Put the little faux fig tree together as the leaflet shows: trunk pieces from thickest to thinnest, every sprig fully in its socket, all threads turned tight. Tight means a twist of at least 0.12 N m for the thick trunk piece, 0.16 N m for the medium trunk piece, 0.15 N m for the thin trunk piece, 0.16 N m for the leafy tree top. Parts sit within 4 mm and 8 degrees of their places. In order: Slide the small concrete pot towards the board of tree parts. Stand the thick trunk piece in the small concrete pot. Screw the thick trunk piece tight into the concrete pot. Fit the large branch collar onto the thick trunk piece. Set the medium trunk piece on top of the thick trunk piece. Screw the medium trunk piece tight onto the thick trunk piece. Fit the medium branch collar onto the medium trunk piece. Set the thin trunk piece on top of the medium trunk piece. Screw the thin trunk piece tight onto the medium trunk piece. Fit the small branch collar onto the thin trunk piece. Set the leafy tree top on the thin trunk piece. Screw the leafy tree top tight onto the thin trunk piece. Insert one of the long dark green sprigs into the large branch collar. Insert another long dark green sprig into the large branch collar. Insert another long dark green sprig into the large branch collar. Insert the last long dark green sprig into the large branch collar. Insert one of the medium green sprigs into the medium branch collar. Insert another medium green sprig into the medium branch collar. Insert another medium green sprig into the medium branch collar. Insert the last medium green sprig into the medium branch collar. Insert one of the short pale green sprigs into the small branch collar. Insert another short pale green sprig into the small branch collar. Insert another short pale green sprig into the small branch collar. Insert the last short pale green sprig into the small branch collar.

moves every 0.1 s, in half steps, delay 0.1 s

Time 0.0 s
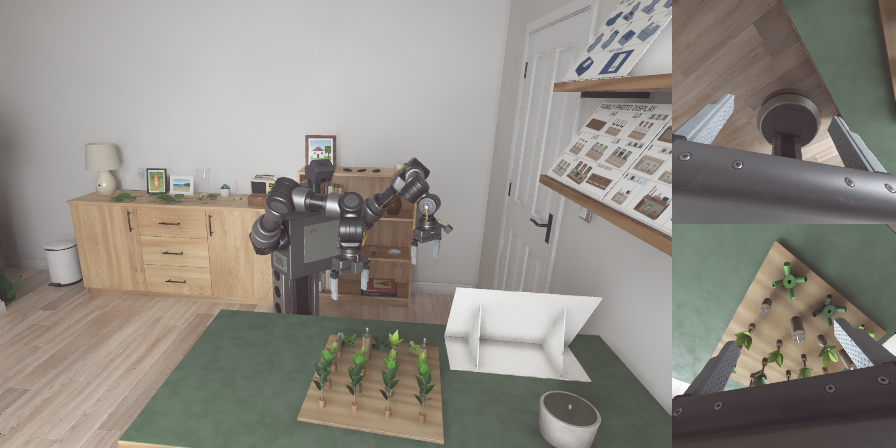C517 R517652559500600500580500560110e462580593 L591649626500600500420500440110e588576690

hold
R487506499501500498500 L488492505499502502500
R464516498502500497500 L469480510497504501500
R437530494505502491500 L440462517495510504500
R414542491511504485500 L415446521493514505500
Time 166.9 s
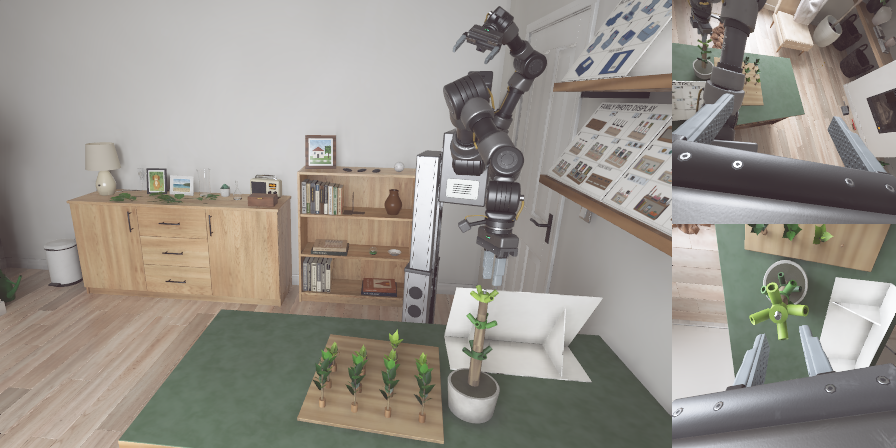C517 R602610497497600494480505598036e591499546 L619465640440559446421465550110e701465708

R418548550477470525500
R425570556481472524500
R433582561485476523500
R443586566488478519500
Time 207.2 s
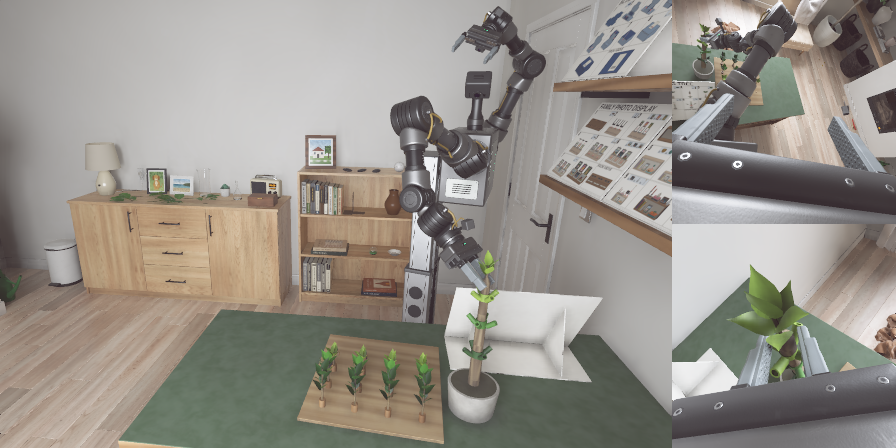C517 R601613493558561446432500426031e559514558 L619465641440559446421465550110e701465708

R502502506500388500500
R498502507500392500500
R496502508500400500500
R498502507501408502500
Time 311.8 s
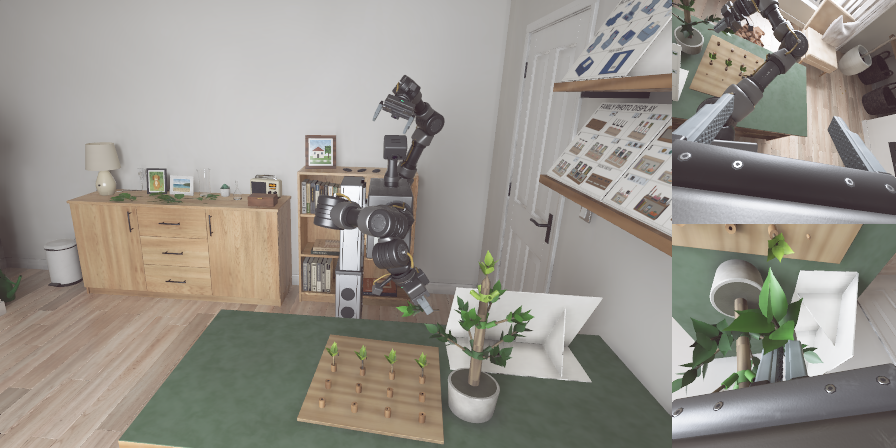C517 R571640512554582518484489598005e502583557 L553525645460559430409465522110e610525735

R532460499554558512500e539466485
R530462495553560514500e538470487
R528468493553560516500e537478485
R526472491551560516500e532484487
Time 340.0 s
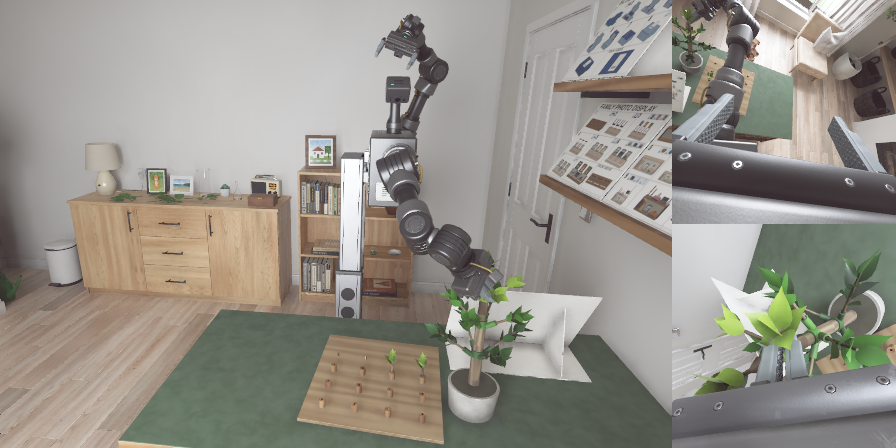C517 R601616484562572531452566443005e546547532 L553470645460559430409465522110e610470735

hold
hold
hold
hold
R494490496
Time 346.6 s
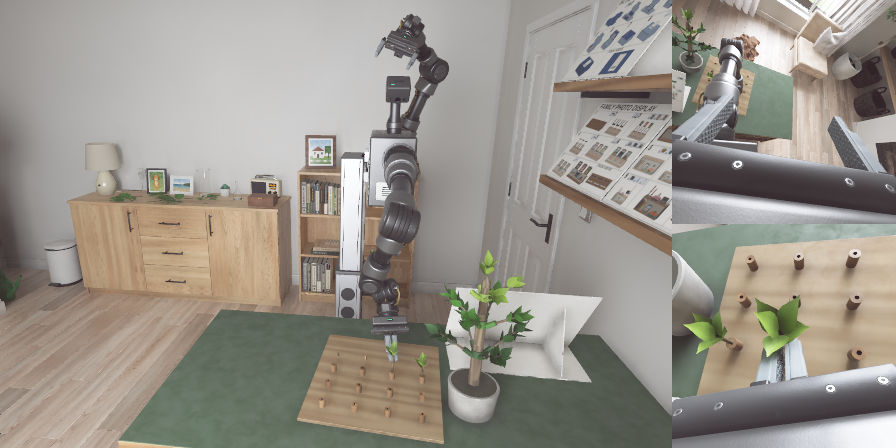C517 R549687522505569428400501493004e550584535 L553470645460559430409465522110e610470735

R515394475505516480500
R521388465509520474500
R525388459511520470500
R528388455511522468500
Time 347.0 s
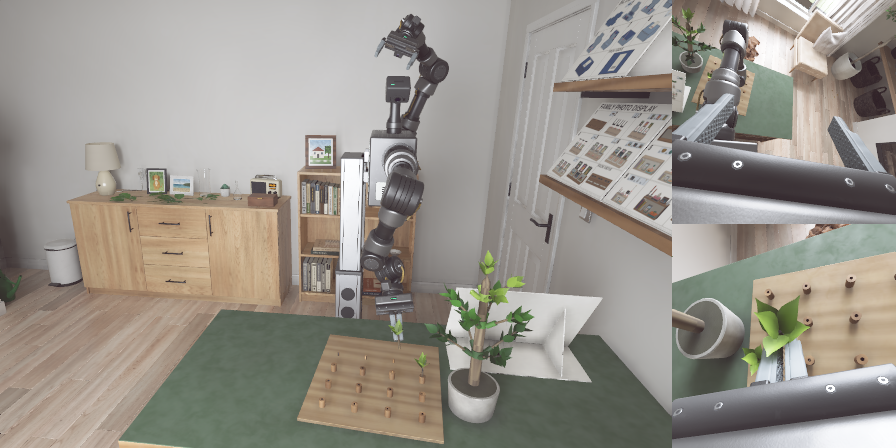C517 R552665516508572431401516505004e550563531 L553470645460559430409465522110e610470735

R530390455511522468500e501342520
R532390455513522466500e499350532
R535390457513520464500
R537390459511518466500
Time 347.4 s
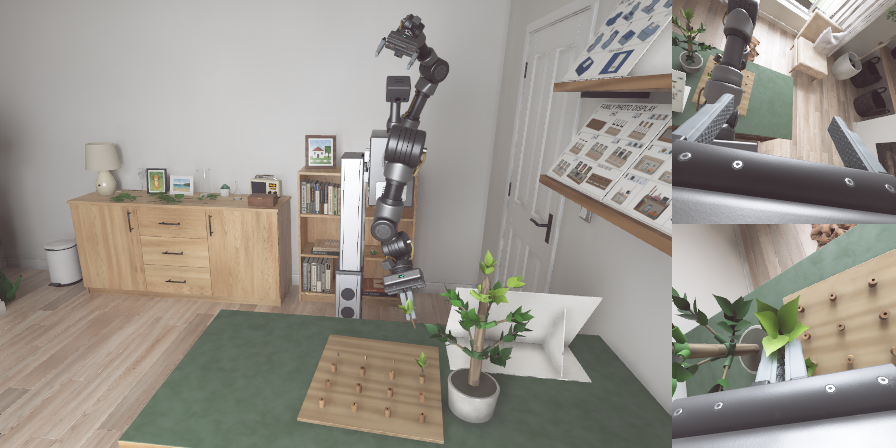C517 R559643507515574435410538522004e550531535 L553470645460559430409465522110e610470735

R541390459509516466500
R549390458507516466500
R555394460505514464500
R565410466503514468500
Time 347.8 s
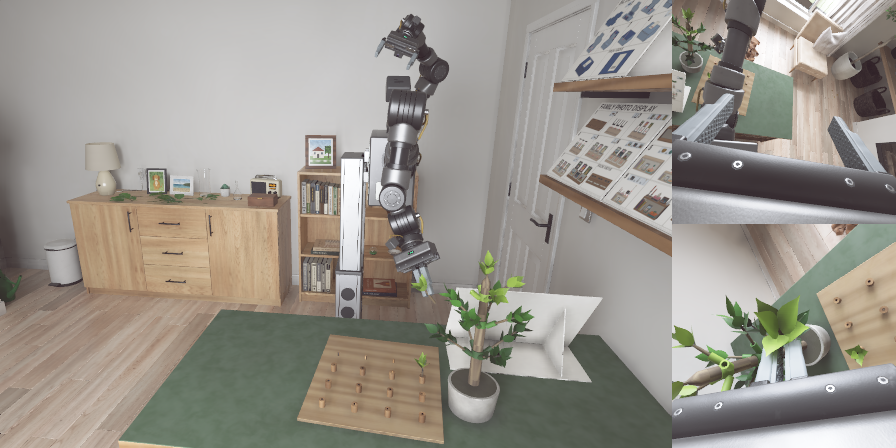C517 R568620499526573437425556534004e552508544 L553470645460559430409465522110e610470735

R569434474501512472500
R563470482501508480500
R550498490502504486500
R528508497
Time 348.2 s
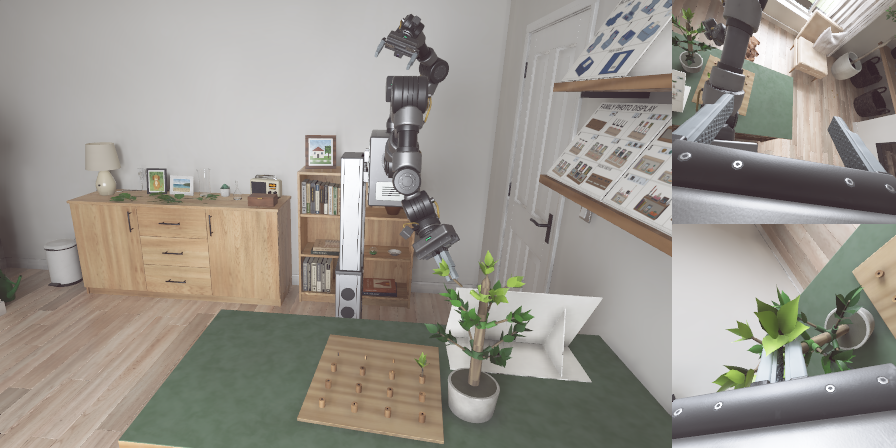C517 R580609494534569435439568540004e554498551 L553470645460559430409465522110e610470735

hold
hold
hold
hold
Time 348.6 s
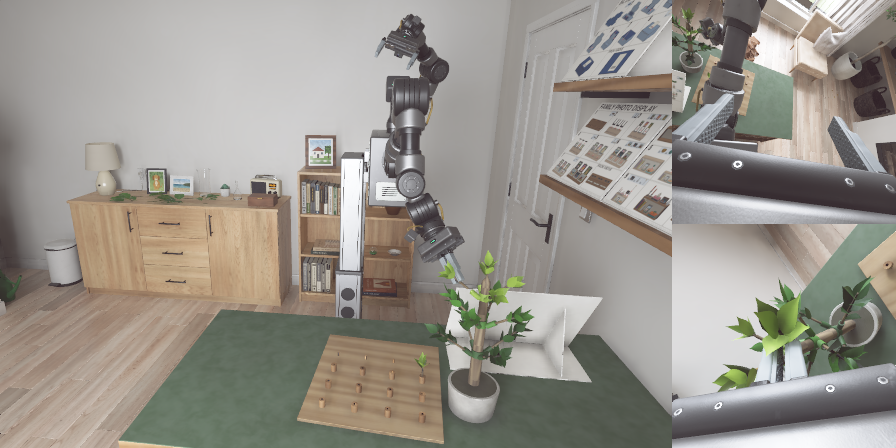C517 R583610494535568435440569541004e555500550 L553470645460559430409465522110e610470735

hold
R506506498
R510510496500502500500e514508494
R514512498e516510491
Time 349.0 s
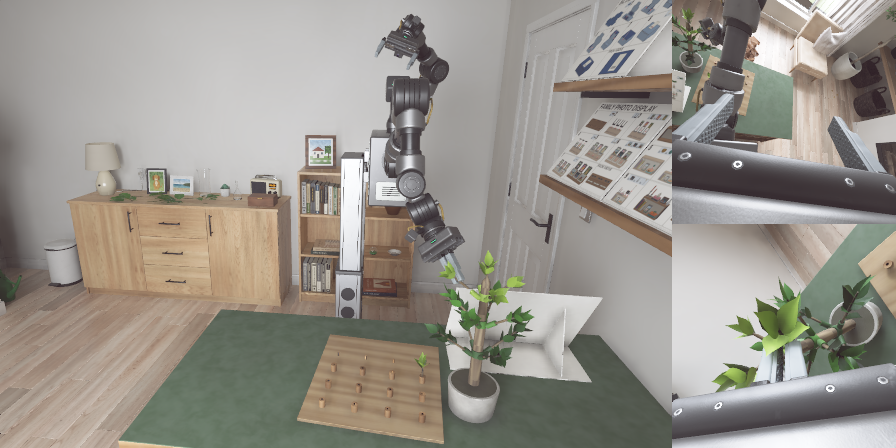C517 R583611494535568435440569541004e555500549 L553470645460559430409465522110e610470735

R516512499e514512492
R520516501
R522518501
R522518501
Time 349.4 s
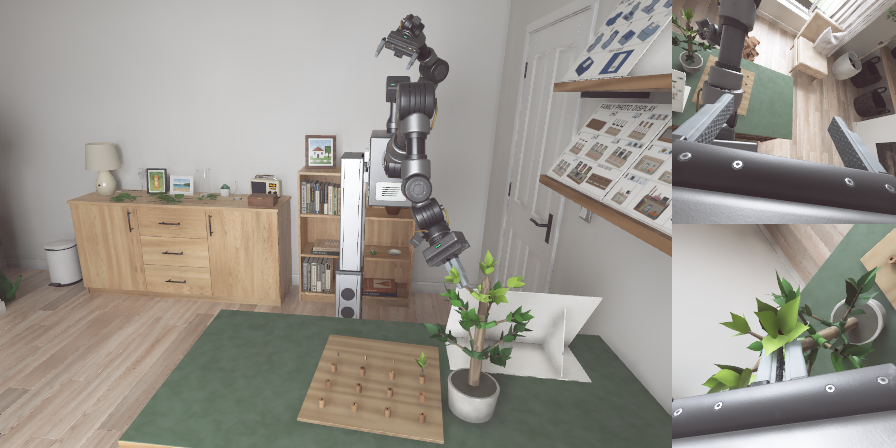C517 R587614493534568435441569541005e558502547 L553470645460559430409465522110e610470735

R518514501
R510508502
hold
hold
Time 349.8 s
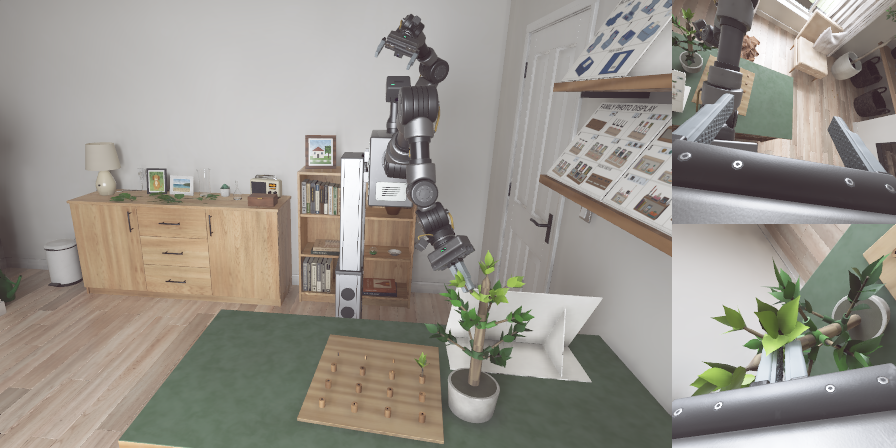C517 R590616493534568435441569541005e559505546 L553470645460559430409465522110e610470735

R502502500
hold
R502502500500500500515
hold
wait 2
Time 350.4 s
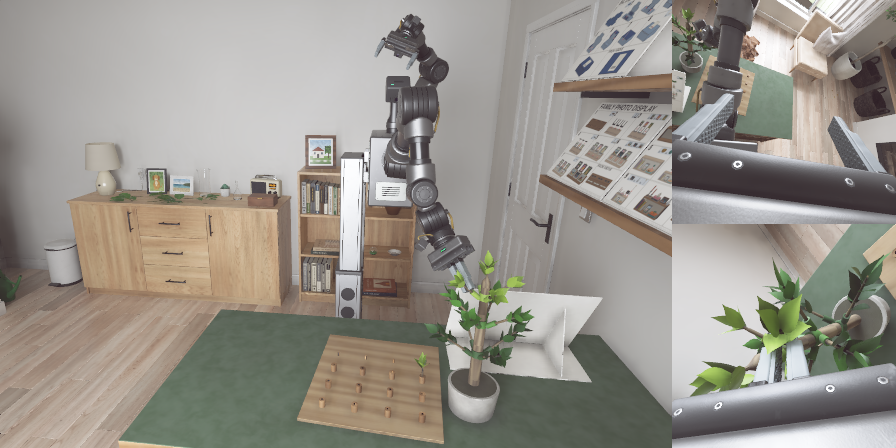C517 R590616494534568435441569541014e559505546 L553470645460559430409465522110e610470735

hold
hold
R494490508
R489476520
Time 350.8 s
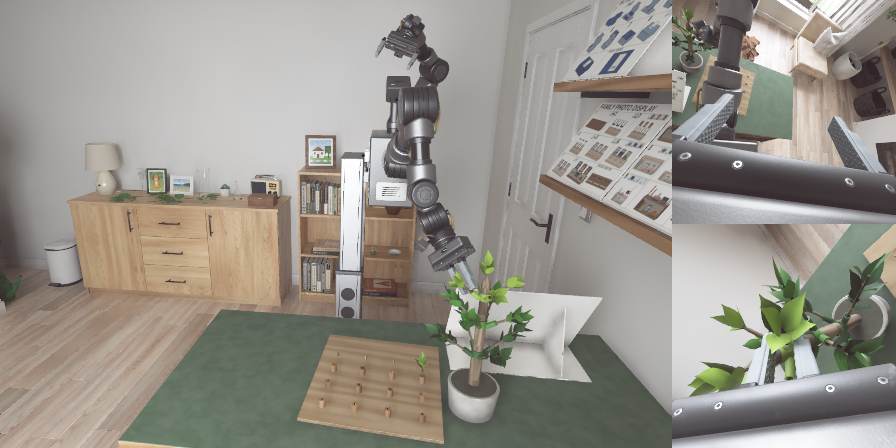C517 R590617493534568435441569541020e559505545 L553470645460559430409465522110e610470735

R481464537500498500506
R478456553500494502500
R473466573504486506500
R471486595510476510500
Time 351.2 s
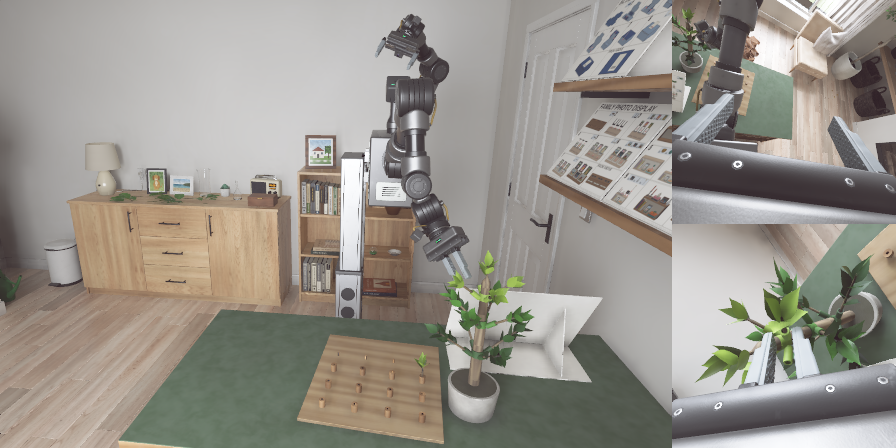C517 R587610500535568436440569540023e556499550 L553470645460559430409465522110e610470735

R474524603514468514500
R477566595517464517500e461534479
R481600577515464519500e476568453
R484620561513468520500
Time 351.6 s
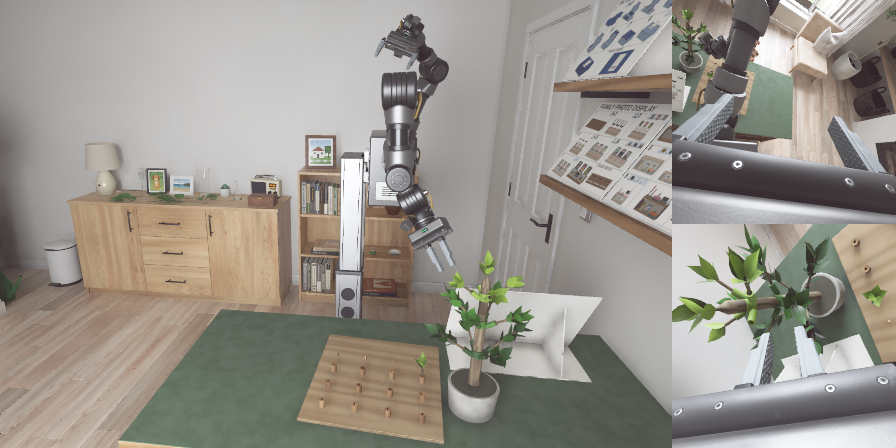C517 R581614520540576449426560532026e547497552 L553470646460559430409465523110e610470735

R486628549507474522500
R483628539503478524500
R479626531497480526500
R479624525491482526500
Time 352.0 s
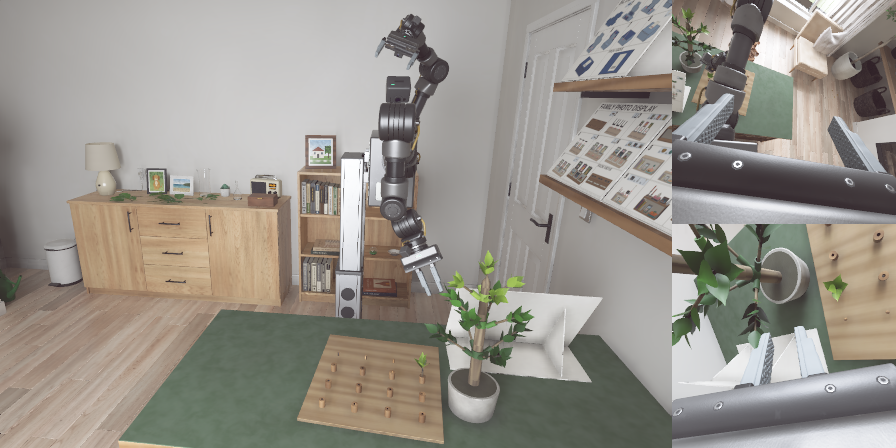C517 R578639530536585461413546519026e546519540 L553470645460559430409465522110e610470735

R479624519483484527500
R476626511475484529500
R476622499467482529500
R476620491459480531500
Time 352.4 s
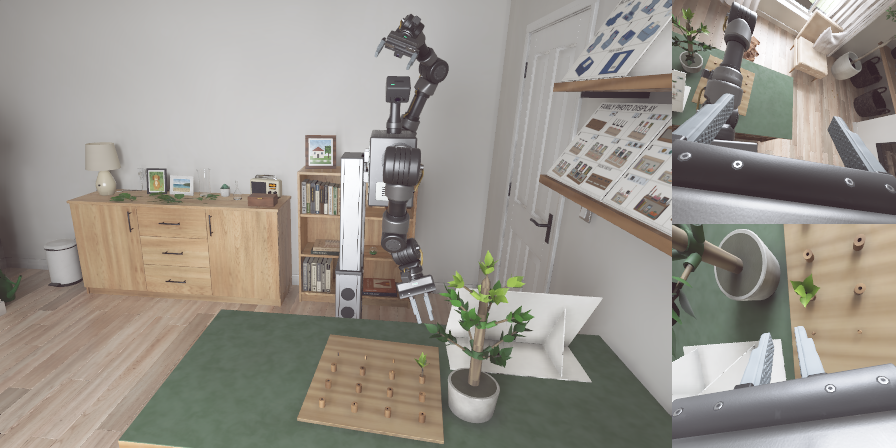C517 R573665534525586456404529503026e549548532 L553470645460559430409465522110e610470735

R477608481455480530500
R485584471457482526500
R491558464465484519500
R499532466478490513500
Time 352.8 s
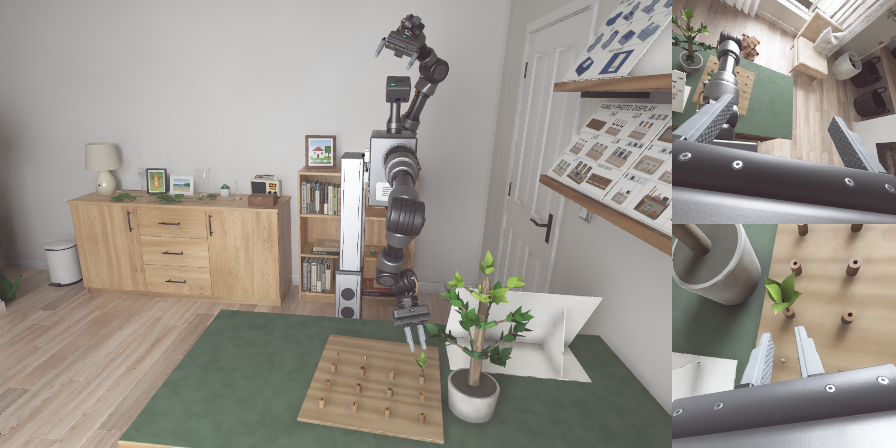C517 R569687530516575436402507484026e553582534 L553470645460559430409465522110e610470735

R503514474490496506500
R504504486
R500500494498500500500
hold
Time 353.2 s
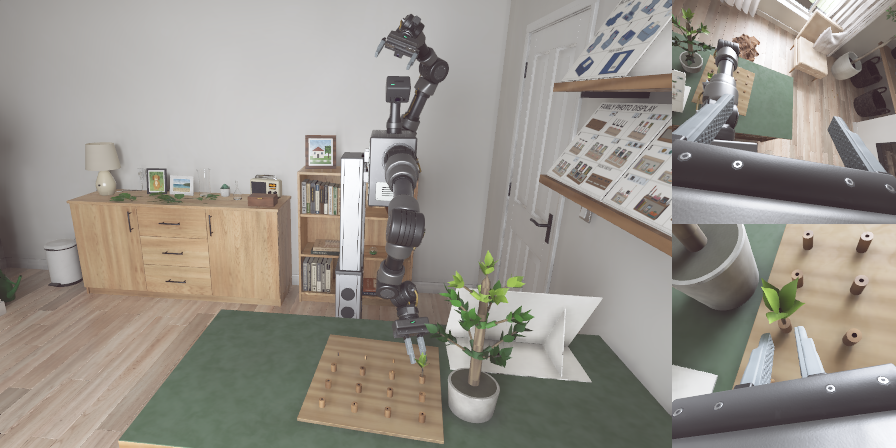C517 R569692525515569429402500479026e554588536 L553470645460559430409465522110e610470735

hold
R504506488
R507512474
R507514466
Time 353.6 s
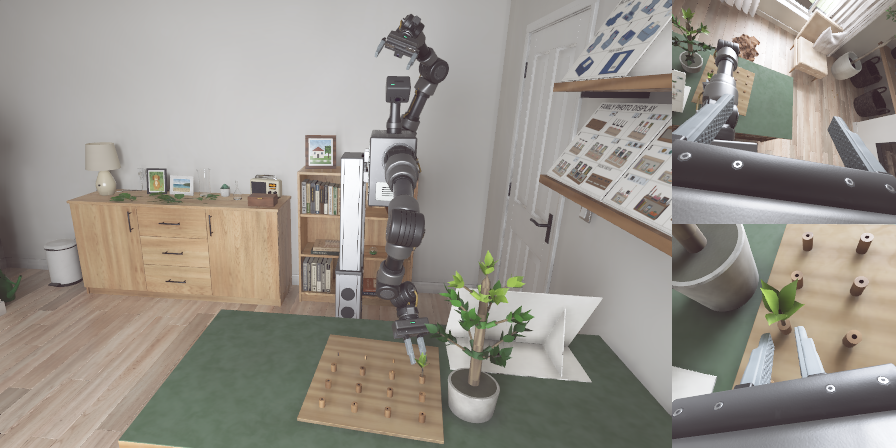C517 R570693524515569429402500479026e554588536 L553470645460559430409465522110e610470735

R505512470
R503508480
R502504490
hold
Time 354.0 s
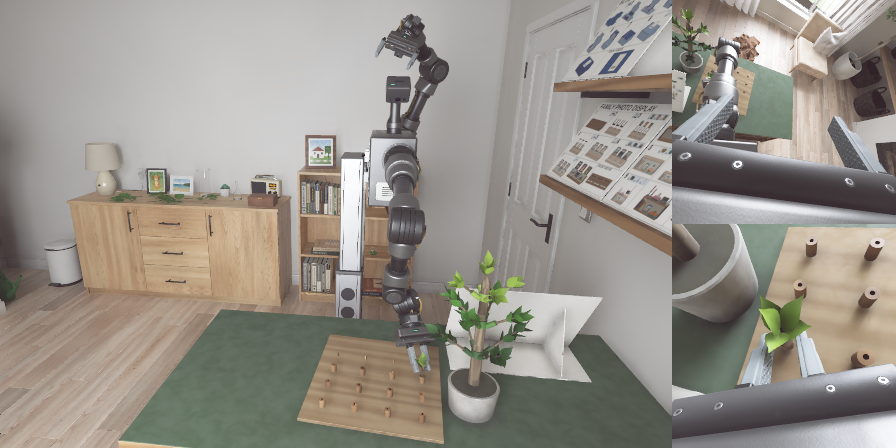C517 R571695518515569429402500479026e554586535 L553470645460559430409465522110e610470735

hold
hold
R500500500500500500474
hold
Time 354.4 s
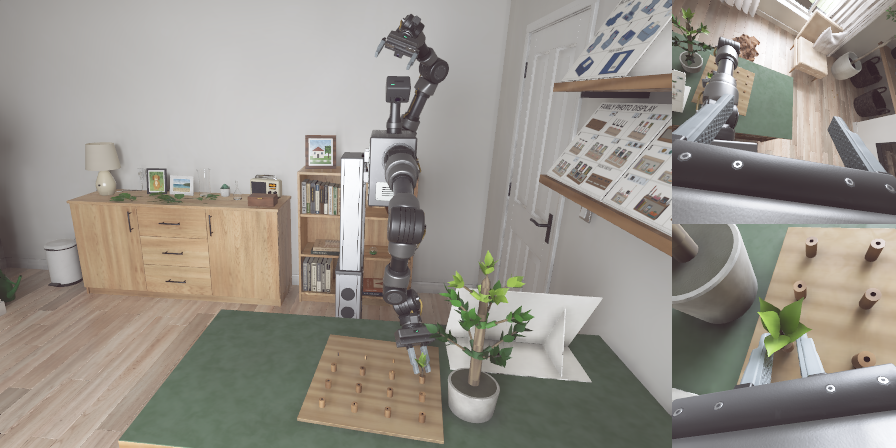C517 R571695518515569429402500479026e554586535 L553470645460559430409465522110e610470735

hold
hold
hold
hold
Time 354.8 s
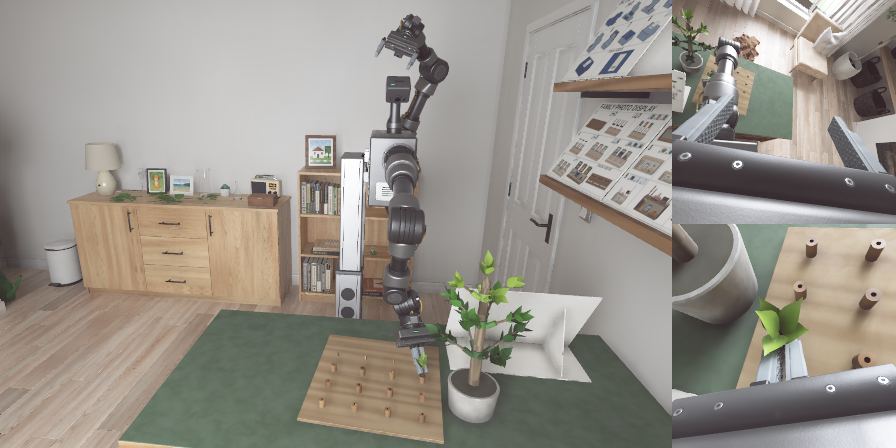C517 R571696518515569429402500479005e554586535 L553470645460559430409465522110e610470735

hold
hold
R500480502
R500458502500498500500
R500438502500494502500
